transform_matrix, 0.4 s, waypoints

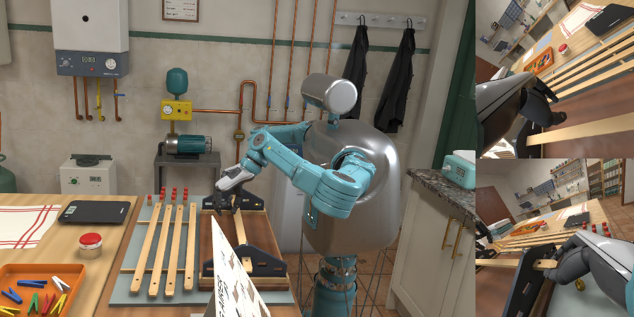R 437 -9 958, -1 88 -47, 100 2 0, 9, tips 15 30 124, 15 63 125, 7 44 65. L 473 281 1015, -1 0 -100, -94 -35 1, 14, tips 15 -27 124, 16 -67 125, 7 -44 75. Base. Camera 542 1322 1516, -8 -95 -31, -100 7 6
right matrix: -0.009 1.000 -0.014 0.437 0.474 0.016 0.881 -0.009 0.881 0.001 -0.474 0.958; gripper: 0.009; thumb: 0.015 0.030 0.124; index: 0.015 0.063 0.125; middle: 0.007 0.044 0.065
left matrix: 0.350 -0.937 -0.006 0.473 -0.937 -0.350 0.000 0.281 -0.002 0.006 -1.000 1.015; gripper: 0.014; thumb: 0.015 -0.027 0.124; index: 0.016 -0.067 0.125; middle: 0.007 -0.044 0.075
base: 0.000 0.000 0.000

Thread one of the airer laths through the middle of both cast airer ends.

right matrix: -0.009 1.000 -0.014 0.437 0.474 0.016 0.881 -0.016 0.881 0.002 -0.474 0.963; gripper: 0.011; thumb: 0.015 0.028 0.124; index: 0.015 0.064 0.125; middle: 0.007 0.045 0.066
left matrix: 0.350 -0.937 -0.010 0.483 -0.937 -0.350 -0.004 0.284 0.001 0.011 -1.000 1.011; index: 0.015 -0.067 0.125; middle: 0.006 -0.044 0.074
base: 0.000 0.000 0.001
